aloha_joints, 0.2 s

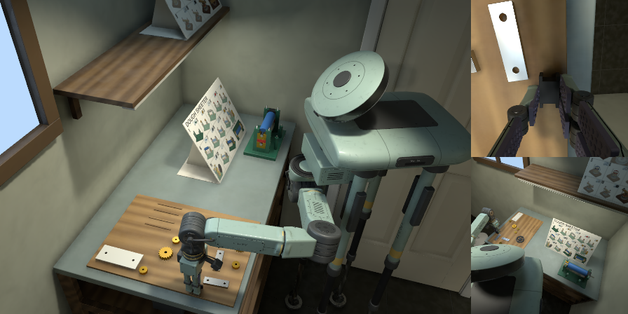R joints -85 107 82 95 73 96 -164, 646 301 38, 0 0 -100, 46 89 0, 22. Torso joints 586. Base. Camera 653 1026 1082, -13 -78 -61, -99 14 3
[-1.489, 1.861, 1.424, 1.654, 1.270, 1.683, -2.865, 0.18, 0.586, 0.000, 0.000, 0.000]

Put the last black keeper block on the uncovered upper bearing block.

[-1.494, 1.890, 1.393, 1.655, 1.237, 1.709, -2.866, 0.10, 0.586, 0.000, 0.000, 0.000]
